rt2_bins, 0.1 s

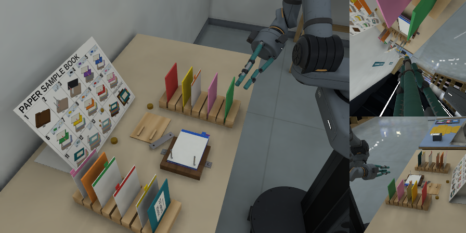R 392 -70 219, 48 78 -40, -35 -25 -90, 23. Base. Camera 514 709 832, 9 -69 -72, -99 -13 0

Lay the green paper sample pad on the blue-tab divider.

0 128 116 133 115 123 141 209 128 128 128
